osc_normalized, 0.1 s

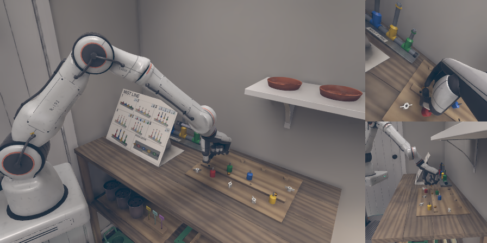R 721 -85 49, 0 0 -100, 94 34 0, 0, tips 25 52 154, 26 80 157, 9 63 93, -14 59 83, -31 58 75. Base. Camera 110 -727 639, 52 74 -41, 82 -57 2

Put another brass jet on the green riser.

[0.024, 0.058, 0.117, 0.000, -0.002, -0.050, 1.00, 0.000, 0.000, 0.000, 0.000, 0.000, 0.000, 0.000, 0.000, 0.000, 0.000, 0.000, 0.000, 0.000, 0.000, 0.000, 0.000, 0.000, 0.000]
